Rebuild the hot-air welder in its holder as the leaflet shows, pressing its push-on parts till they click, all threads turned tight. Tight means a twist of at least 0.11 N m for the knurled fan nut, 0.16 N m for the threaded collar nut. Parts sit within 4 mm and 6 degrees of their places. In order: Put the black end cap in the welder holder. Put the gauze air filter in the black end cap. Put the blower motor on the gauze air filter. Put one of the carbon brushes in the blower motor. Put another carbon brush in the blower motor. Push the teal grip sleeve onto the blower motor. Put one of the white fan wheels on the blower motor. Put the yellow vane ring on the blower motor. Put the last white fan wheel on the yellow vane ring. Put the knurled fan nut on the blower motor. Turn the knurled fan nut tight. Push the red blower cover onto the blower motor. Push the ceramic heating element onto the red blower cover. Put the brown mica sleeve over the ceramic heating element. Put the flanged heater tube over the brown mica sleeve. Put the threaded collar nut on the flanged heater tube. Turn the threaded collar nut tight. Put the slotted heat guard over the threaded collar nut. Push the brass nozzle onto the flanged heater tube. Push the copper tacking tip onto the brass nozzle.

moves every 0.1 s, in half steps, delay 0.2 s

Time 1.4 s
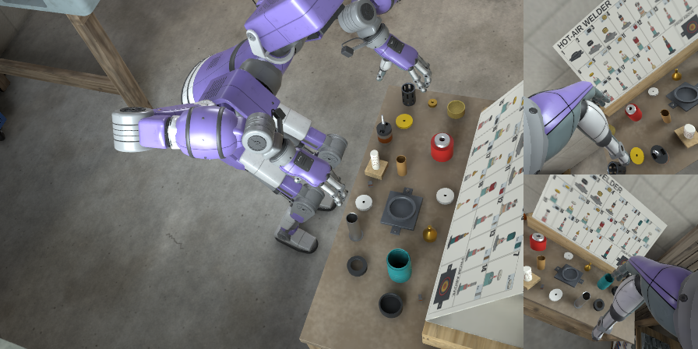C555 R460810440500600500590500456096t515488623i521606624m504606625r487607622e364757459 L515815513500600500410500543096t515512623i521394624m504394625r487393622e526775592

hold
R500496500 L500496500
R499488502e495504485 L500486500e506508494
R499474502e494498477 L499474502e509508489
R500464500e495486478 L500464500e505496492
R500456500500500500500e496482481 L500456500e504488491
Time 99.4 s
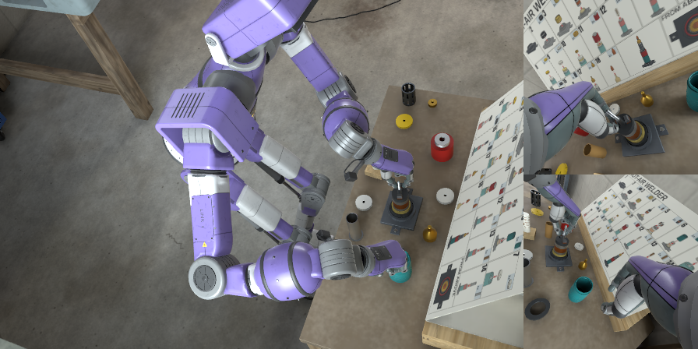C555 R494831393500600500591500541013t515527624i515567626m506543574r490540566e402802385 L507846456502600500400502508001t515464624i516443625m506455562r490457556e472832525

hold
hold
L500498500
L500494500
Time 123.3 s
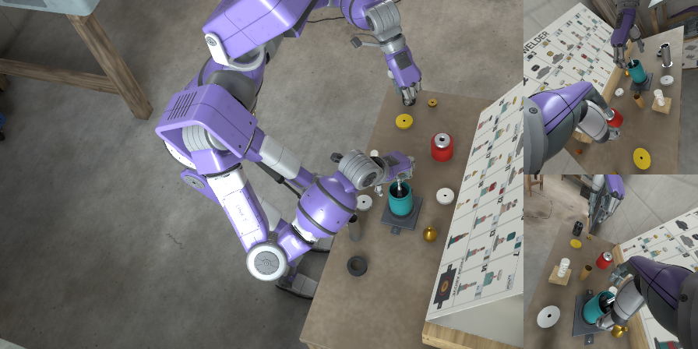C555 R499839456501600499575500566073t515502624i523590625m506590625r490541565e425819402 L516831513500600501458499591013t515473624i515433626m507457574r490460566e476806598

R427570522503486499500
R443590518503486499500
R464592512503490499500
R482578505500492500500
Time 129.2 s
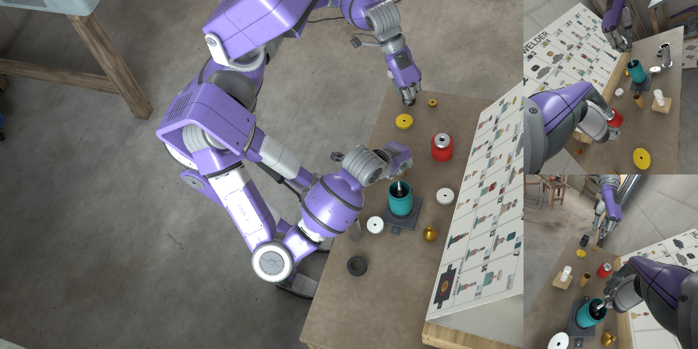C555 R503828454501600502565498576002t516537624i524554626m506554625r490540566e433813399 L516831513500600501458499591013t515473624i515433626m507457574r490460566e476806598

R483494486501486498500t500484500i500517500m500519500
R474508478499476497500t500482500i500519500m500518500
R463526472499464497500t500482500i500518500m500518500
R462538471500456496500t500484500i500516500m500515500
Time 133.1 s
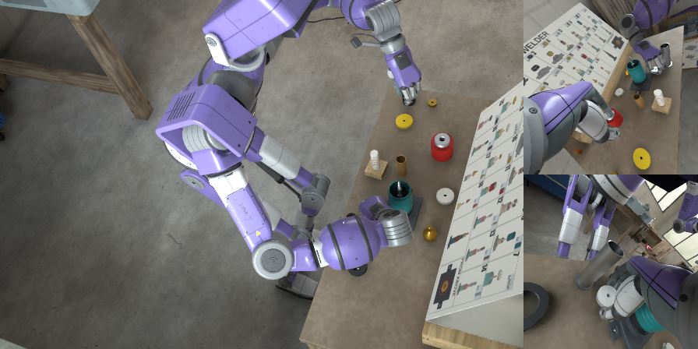C555 R487872443503599513455490589040t515519624i524574626m506574625r490540566e430818402 L516831513500600501458499591013t515473624i515433626m507457574r490460566e476806598

Rt500505499i499497499m500499499r500500499
Rt501510498i499495498m500497498r500500497
Rt501514498i499494499
Rt501512498m500496499r500500497
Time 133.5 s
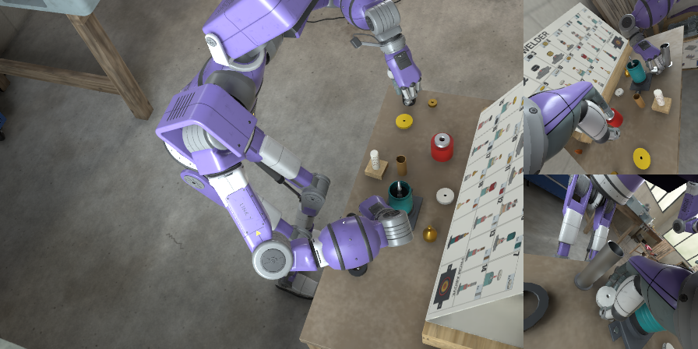C555 R487872443503599513455490589038t515519624i524572625m506571625r490540565e430818403 L516831513500600501458499591013t515473624i515433626m507457574r490460566e476806598

Ri499493499r500500497
Rm500495499
Rt500511498r500500497
hold
Rt500512498r500501497
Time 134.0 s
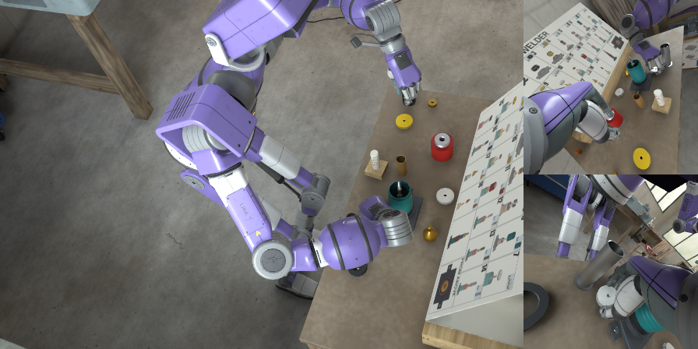C555 R487872443503599514455489589036t515520624i524572626m506571625r490540560e430818403 L516831513500600501458499591013t515473624i515433626m507457574r490460566e476806598

R500496500i499492499r500501497
R500486500t501513498m500495499
R500472500500504500500r500501498
R500452500498514503500
R502434501496528507500
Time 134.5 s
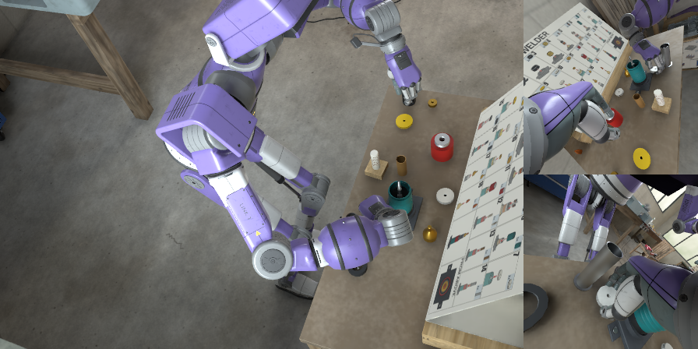C555 R487870443504599513455490589036t515520624i524572626m506571625r490541557e430818402 L516831513500600501458499591013t515473624i515433626m507457574r490460566e476806598

R503428502496540509500
R505424503495550511500
R508430505497552512500
R510432506497554512500
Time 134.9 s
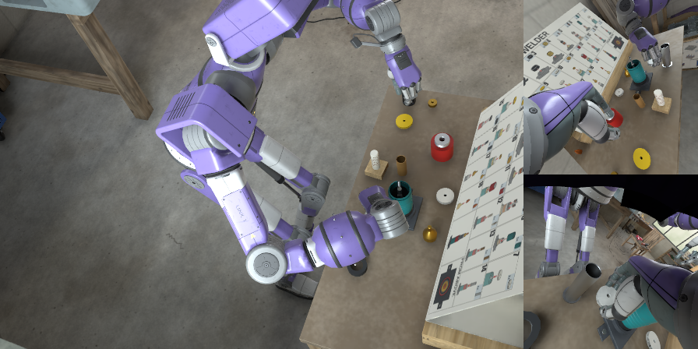C555 R488856443501600510478491597036t515521624i524572626m506571625r490542556e426815397 L516831513500600501459499591013t515473624i515433626m507457574r490460566e476806598

R515438507499554513500
R521438509500554514500
R529444514500552514500
R539450520501552513500
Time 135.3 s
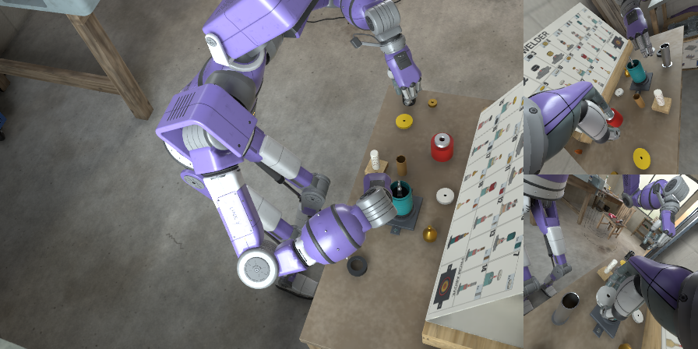C555 R490841445495600508519494598036t515521624i524572626m506571625r490542556e425812394 L516831513500600501458499591013t515473624i515433626m507457574r490460566e476806598

R547460523504548512500
R550472522503542509500
R545482522502532508500
R534488517502520504500
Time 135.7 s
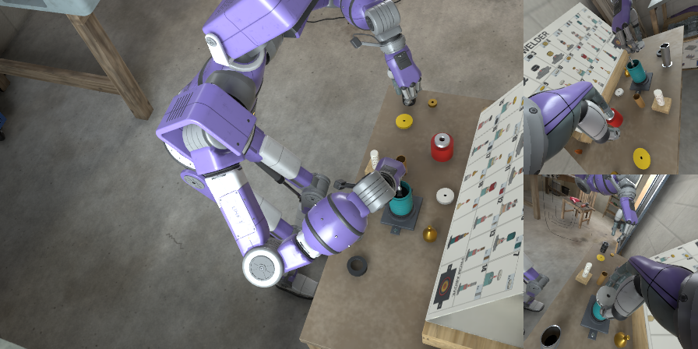C555 R499831449489599512553496584036t515521624i524572626m506571625r490542556e431811396 L516831513500600501458499591013t515473624i515433626m507457574r490460566e476806598

R523490512502512501500
R513494506502506501500
R506498502500504500500
R503500502
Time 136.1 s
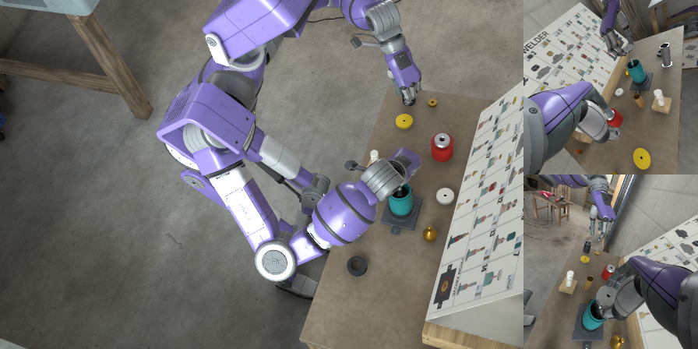C555 R506829452487598515565497576036t515521624i524572626m506571625r490542556e436811399 L516831513500600501458499591013t515473624i515433626m507457574r490460566e476806598

hold
R500500500
hold
hold
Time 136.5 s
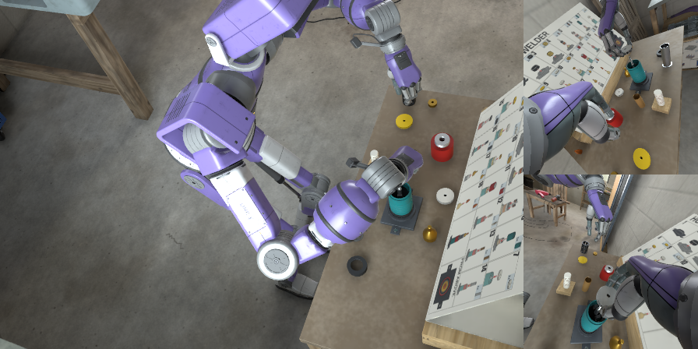C555 R506829453488598515566497575036t515521624i524572626m506571625r490542556e436811399 L516831513500600501458499591013t515473624i515433626m507457574r490460566e476806598

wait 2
R500514500
R500526500502500501500
R500528500
R500524500
R500518500
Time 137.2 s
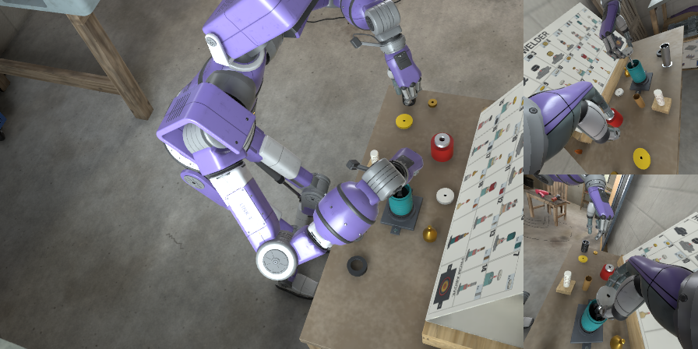C555 R506832453487598515566497575036t515521624i524572626m506571625r490542556e435813399 L516831513500600501458499591013t515473624i515433626m507457574r490460566e476806598

R500512500
hold
hold
hold
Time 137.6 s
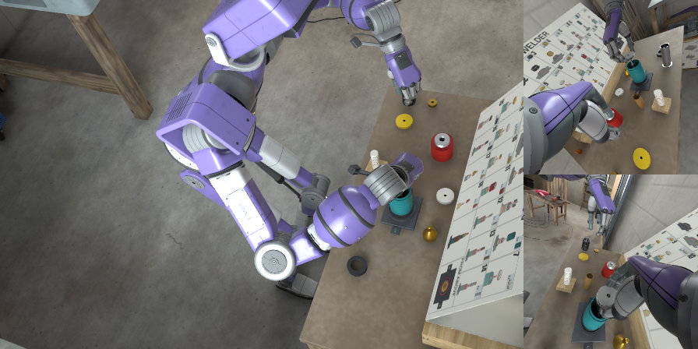C555 R506835453487598515566497575036t515520625i524572626m506571625r490542556e434814400 L516831513500600501458499591013t515473624i515433626m507457574r490460566e476806598

R500520500
R500538500
R502538501
R502526501
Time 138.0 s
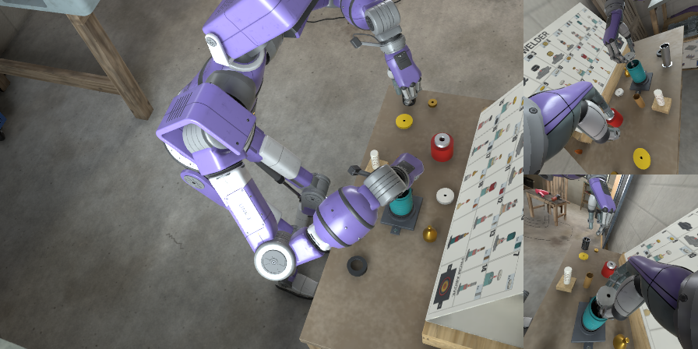C555 R506839453487598515566497575036t515520625i524572626m506571625r490542556e433815400 L516831513500600501458499591013t515473624i515433626m507457574r490460566e476806598

R500514500
hold
hold
R500500500
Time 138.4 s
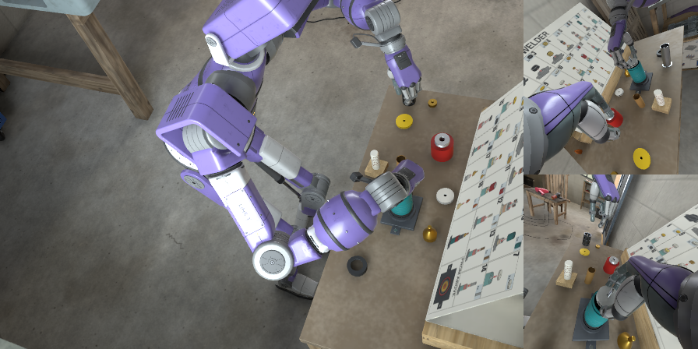C555 R506843453487598515566497575036t515520625i524572626m506571625r490542556e432816401 L516831513500600501458499591013t515473624i515433626m507457574r490460566e476806598

hold
R500502500
R500504500
R500504500
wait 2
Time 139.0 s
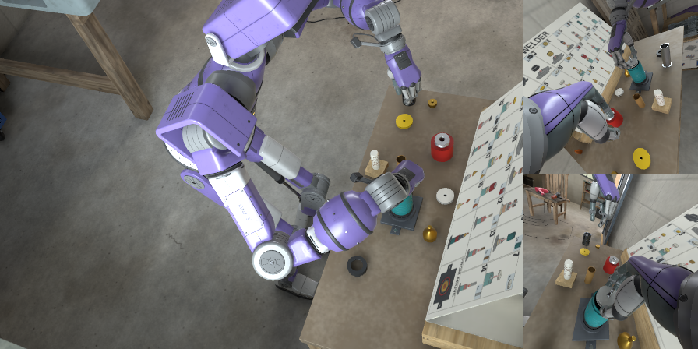C555 R506844453487598516566497575036t515520625i524572626m506571625r490542556e432816401 L516831513500600501458499591013t515473624i515433626m507457574r490460566e476806598

Lt500501500i500498500m499500501
Rt502513497i500492498r500501499 Lt500509502i500489502m499499512
Lt500523502i502476502m498487534
Lt500533499i506468499m498458547
Lt500530497i506474497m500446539
Li507485496m502451517
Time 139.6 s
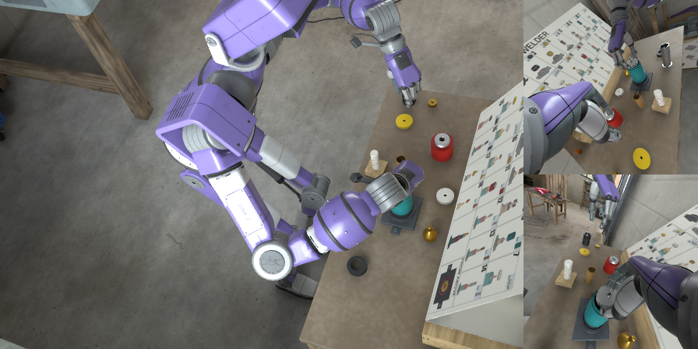C555 R506844453488598516566496575036t515520624i524571626m506571625r490543555e432816401 L516831513500600501458499591039t515488627i516415628m505452598r490460566e476806598

Li504494498m502473502
Lm501488499
hold
hold
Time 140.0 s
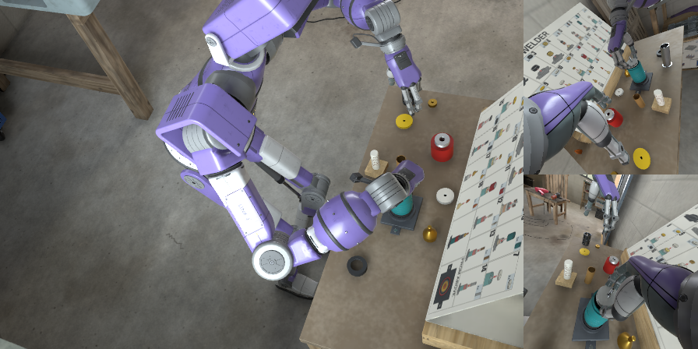C555 R506844453488598516566496575036t515520624i525571626m506571625r490543555e432816401 L516831513500600501458499591096t515512623i523398626m506396625r490460566e476806598

Rt501507499i499496499m500498499 L500504504500502500500t500495501i500503500m500507500
R500500500499498502500t500499500i500499500m500499500 L501512510t500490501i500509500m500512500
Ri500501500m500501500 L500526514500506500500t500486501m500512500
Rt500499500i500502500m500502500 L499540516500508500500t500487500i500505498m500512500
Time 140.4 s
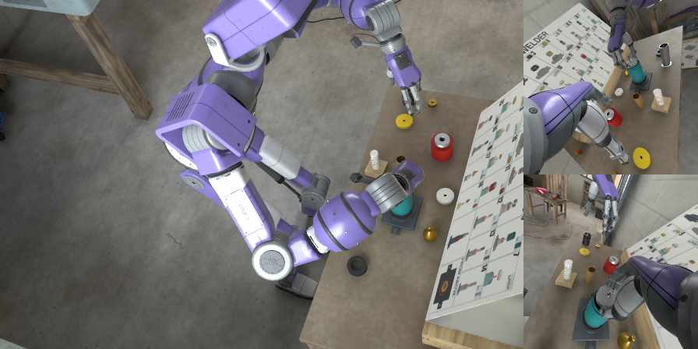C555 R506844453487598515565497576037t515519624i524572626m506571625r490543555e432816401 L516832514500600501459499591091t515507624i523403627m506400625r490460566e475806599

Rt500499500i500503500m500503500 L500554519500512500500t500488500i500506499m500512500
R500496500t500498500i500503500m500503500 L500566522500514500500t500499500i501500500m500502500
R502482497t500492500i500509500m500508500r500498504 L499578523500516500500t500493500i500504500m500502499r500500499
R503464492500502500500i499509500m500509500r500499505 L499582523500518500500t500498500i500502500m500502500r500501500
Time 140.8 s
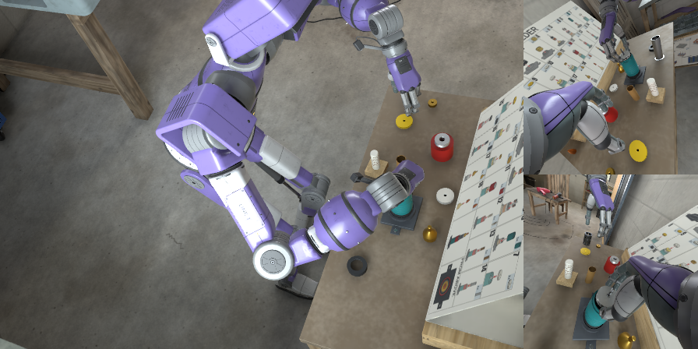C555 R506843453487598515565497576042t515517624i525575626m506574625r490543555e432816401 L516843518500600501467499595066t515493624i524411625m506414625r490460566e469805602

R495450478498506499500r500499505 L500576522500518500500t500496500i500504500m500505500r500500501
R484446459497510498500r500499506 L500564519498514499500t500498500i500505500r500500501
R462454430494516494500r500499505 L499552516498510499500m500502500
R440470409493522493500r500499504 L500540512500506500500t500496500i500501500m500502500r500500499
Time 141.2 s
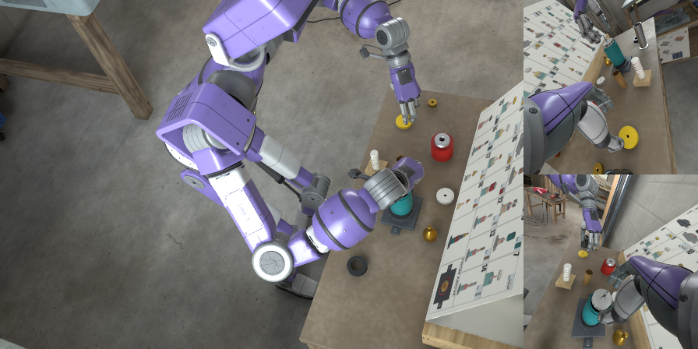C555 R505834448489598514568497573058t515510624i524584626m506583625r490541561e431812397 L516859523500600500479500598060t515490624i524414626m506416625r490460566e466807603

R427484399490526494500r500500502 L498530506500504500500t500499500i500501500m500501500
R426496400489528495500 L500520504i500501500
R425502399489530495500r500500501 L501514506501502498500t500502500
R427506403489528495500 L501508503t500501500r500500501
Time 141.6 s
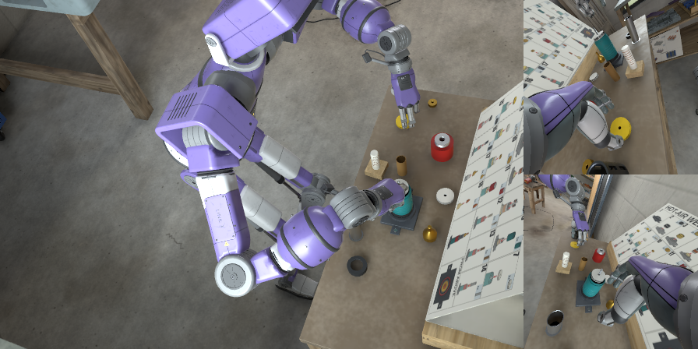C555 R491829427496600509581498559058t515510624i524584626m506583625r490541565e407803386 L516866525500600499483501599056t515488624i524416625m506418625r490460566e464808602

R437506417491522496500e396410481
R449504432493516500500e423450501
R459504445494510501500e444496516
R469504459496506500500
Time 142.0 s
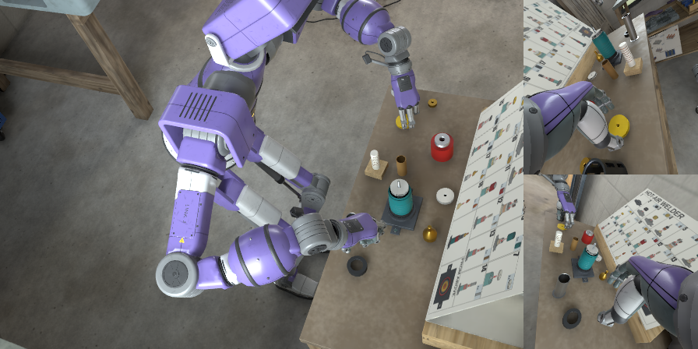C555 R477830408500600502590499544059t515510624i524584626m506583625r490540566e384787382 L516867525501600500483500599057t515489624i524417625m506418625r490460566e464808602

R478504472497504501500
R486502484
R495502492499502502500
hold
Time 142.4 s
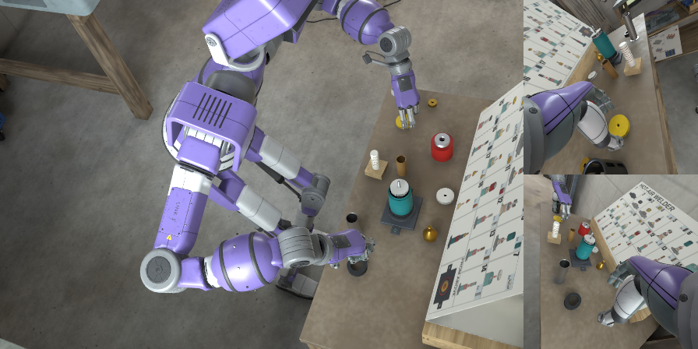C555 R473831401501600500591499541059t515510624i524584626m506583625r490540566e378790386 L516867525501600500483500599057t515489624i524417625m506418625r490460566e464808602

hold
L499504502
L499516502
L500528500501500503500
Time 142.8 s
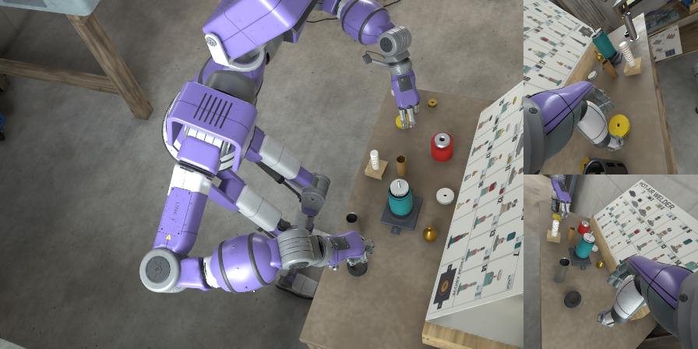C555 R472831401500600500591500541059t515510624i524584626m506583625r490540566e378790386 L516868525501600500484500599057t515489624i524417625m506418625r490460566e464808602

L500526500
L500518500
hold
hold
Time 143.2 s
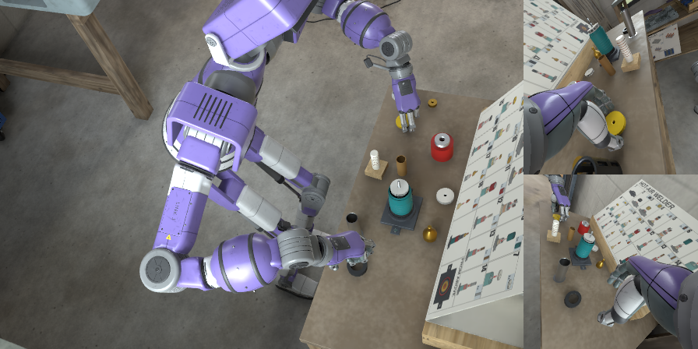C555 R472831401500600500591500541059t515510624i524584626m506583625r490540566e378790385 L516873525500600500484500599056t515489624i524417625m506418625r490460566e464811601

Lm500499500
hold
Lt500497500i500503500m500502500
Lt500495500i500505500m500505500
hold
Lt500495500i500505500m500505500
L500504500500502500500i500505500m500504500
Lt500496500i500505500m500504500
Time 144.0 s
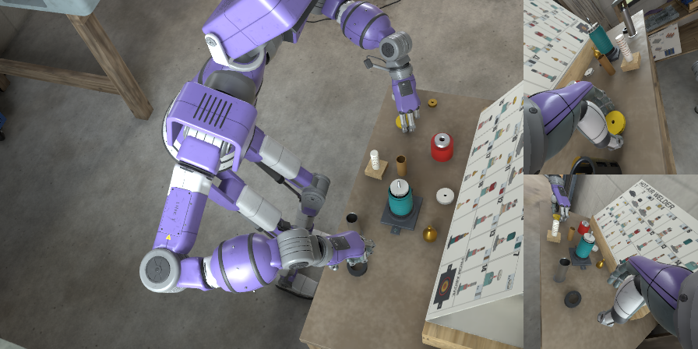C555 R472831401500600500591500541059t515510624i524584626m506583625r490540566e378790386 L516873525500600500483500599051t515487624i524420625m506422625r490460566e464811601

L499504502500500500500t500495500i500505500m500504500
Li500505500m500504500
Lt500495500i500506500m500504501
Lt500494500i500506500m500504500
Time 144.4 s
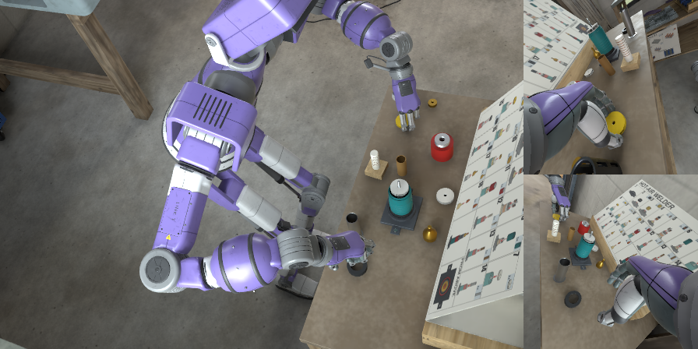C555 R472831401500600500591500541059t515510624i524584626m506583625r490540566e378790386 L516873525500600500484500599044t515485625i524424626m506427625r490460566e464810601

Lt500499500i500506500m500499500
Lt500497499i500502499m500501499
Lt500492499i499503499m500503499r500500498
Lt500487498i499505499m500506499r500500497
Lt501486498i499506499m500506499
Lr500500497
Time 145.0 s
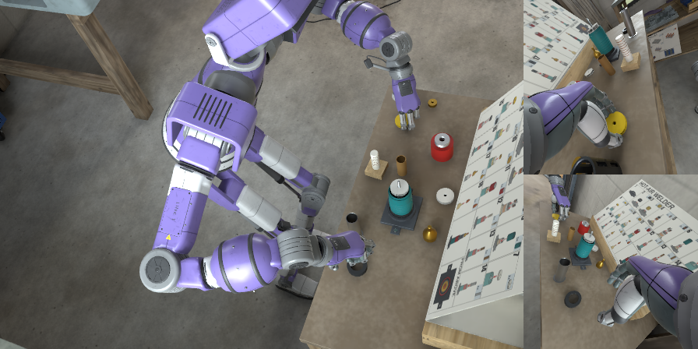C555 R472831401500600500591500541059t515510624i524584626m506583625r490540566e378790386 L516873525500600500484500599041t515484624i524428625m506429625r490460566e464810601

Li499507499m500506498r500500497
hold
Lr500500497
hold
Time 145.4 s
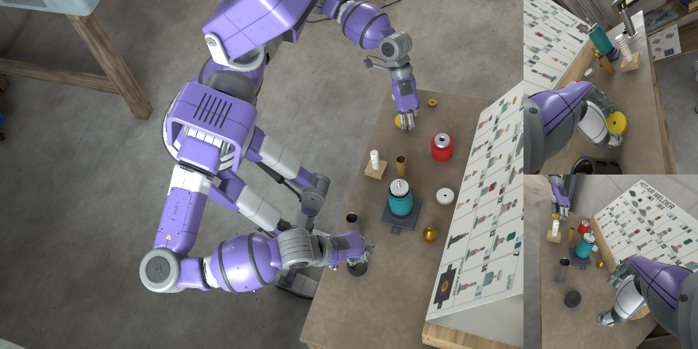C555 R472831401500600500591500541059t515510624i524584626m506583625r490540566e378790386 L516873525500600500484500599039t515483624i524429625m506430625r490460561e464810601

Lr500499497
L500502500
L500500500
L500498500r500499498
L500496500
L500494500
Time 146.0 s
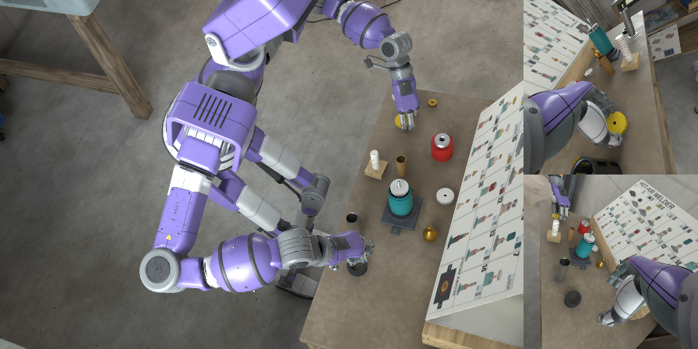C555 R472831401500600500591500541059t515510624i524584626m506583625r490540566e378790386 L516872525500600500484500599039t515483624i524429626m506430625r490459558e464810601

L500494500r500499499
L500494500
L500496500
L500498500
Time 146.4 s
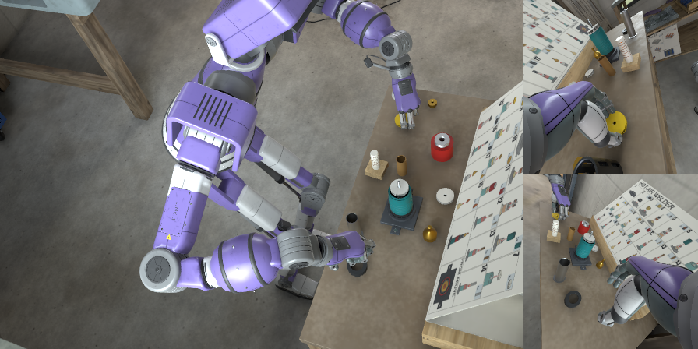C555 R472831401500600500591500541059t515510624i524584626m506583625r490540566e378790386 L516871525500600500484500599039t515483624i524429626m506430625r490457556e464810601

hold
hold
L500482500e499498502
L499462497
L498438484500502500500
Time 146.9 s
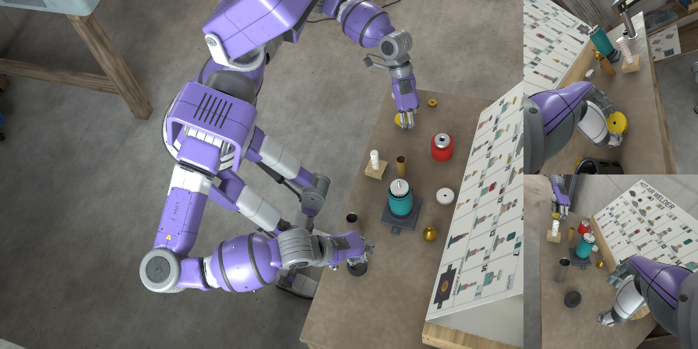C555 R472831401500600500591500541059t515510624i524584626m506583625r490540566e378790386 L515871525500600500484500599039t515483624i524429626m506430625r490457556e464810601

L496422469500504500500
L494416444500506500500
R500500500 L490420422500506500500
L490432408499506502500
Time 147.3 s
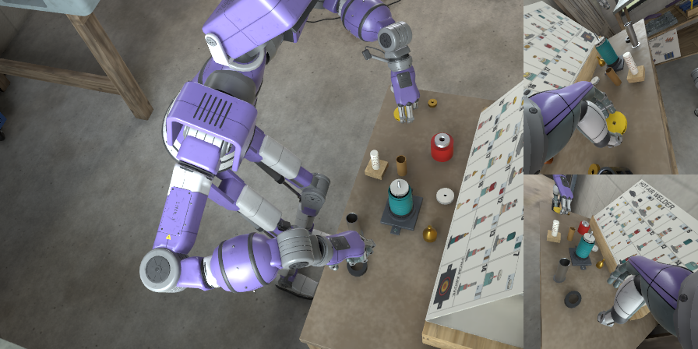C555 R472831401500600500591500541059t515510624i524584626m506583625r490540566e378790386 L515856520500600500486500599039t515483624i524429626m506430625r490457556e469808601

L488442400499508502500
L488450390500510500500
L486458389500508500500
L486462389500508500500
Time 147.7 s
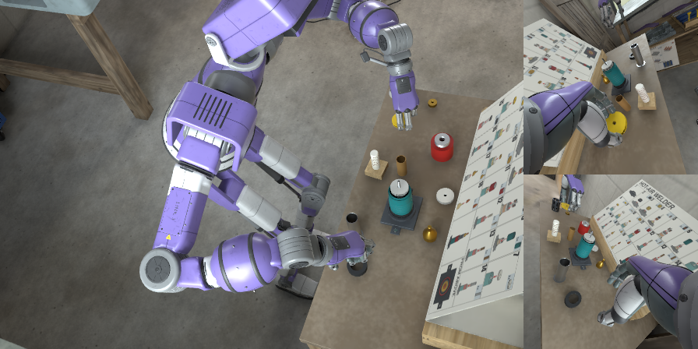C555 R472831401500600500591500541059t515510624i524584626m506583625r490540566e378790385 L512842500500600500491500600039t515483624i524429626m506430625r490457556e483815584

L486464389498508499500
L487466387497508501500
L487468391499506502500e531504385
L487472409500504500500
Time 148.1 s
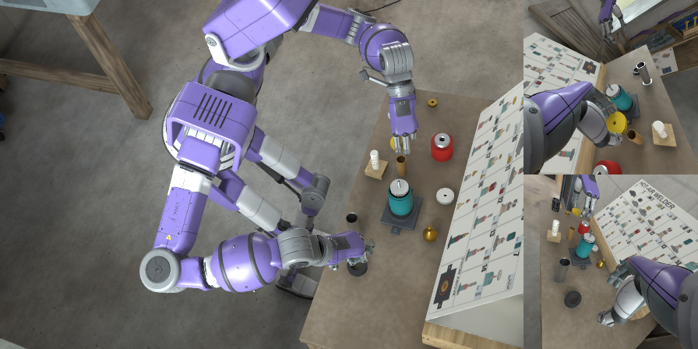C555 R472831401500600500591500541059t515510624i524584626m506583625r490540566e378790385 L509834475500600500498500600039t515483624i524429626m506430625r490457556e494819559

L489476424498504499500
L494482446
L496490466
L497494479
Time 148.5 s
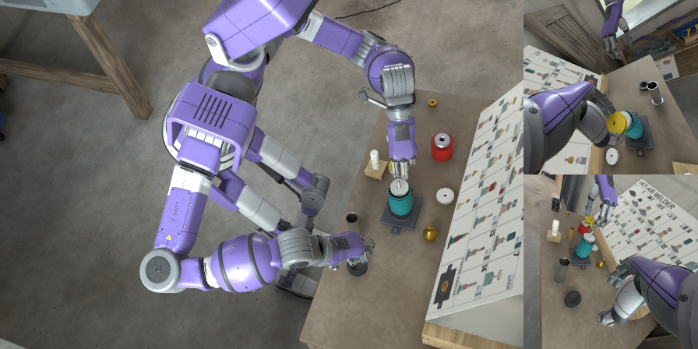C555 R472831401500600500591500541059t515510624i524584626m506583625r490540566e378790385 L507828456499600500501500600039t515483624i524429626m506430625r490457556e498817541

L498496489
hold
hold
hold
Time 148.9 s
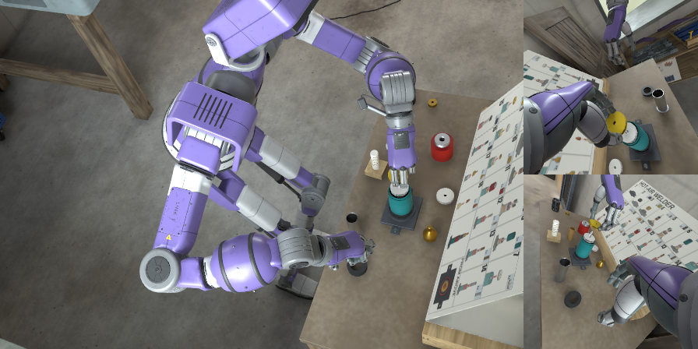C555 R472831401500600500591500541059t515510624i524584626m506583625r490540566e378790385 L506827452500600500501500600039t515483624i524429626m506430625r490457556e498817538

hold
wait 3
L500516500t500487498
L502530501501500498500
L501530503
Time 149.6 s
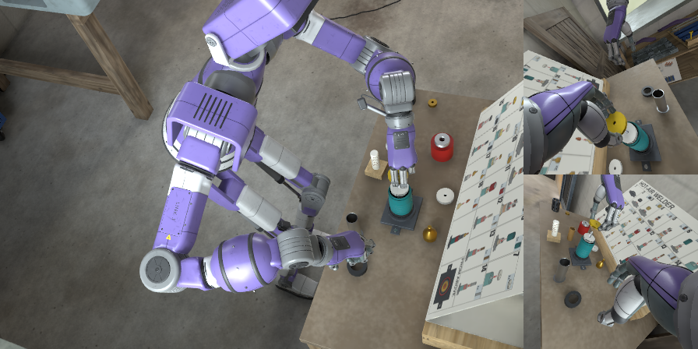C555 R472831401500600500591500541059t515510624i524584626m506583625r490540566e378790386 L506828452499600499501501600039t515483624i524429626m506430625r490457556e498817539

L500524500
L500518500t500489499i500505499m500505499
L500514500t500491499m500504499
hold
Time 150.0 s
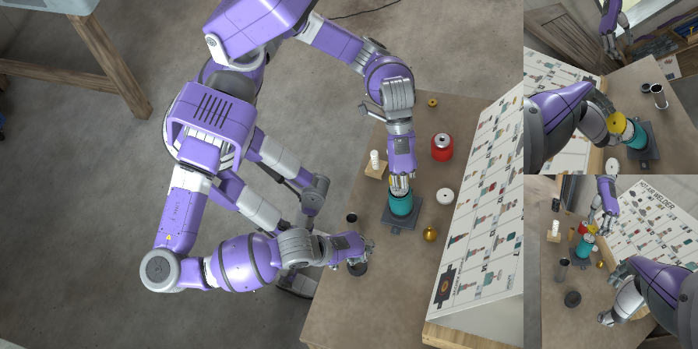C555 R472831401500600500591500541059t515510624i524584626m506583625r490540566e378790386 L507834452500600500501500600039t515483624i524429626m506430625r490457556e496819541

hold
Li499504499
hold
L500502500
L500516500
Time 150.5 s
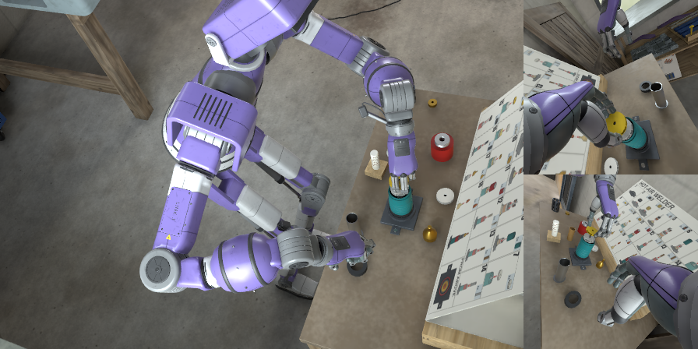C555 R472831401500600500591500541059t515510624i524584626m506583625r490540566e378790386 L507834453500600500501500600039t514483624i524429625m506430625r490457556e495820541

L500530500
L500530500
L500520500
L500510500
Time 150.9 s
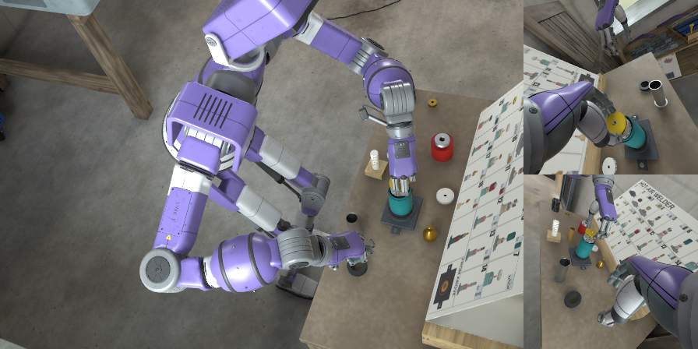C555 R472831401500600500591500541059t515510624i524584626m506583625r490540566e378790385 L506839453500600500501500600039t515483624i524429625m506430625r490457556e494821542

L500504500
hold
hold
Lt501495500i500502500m500502500
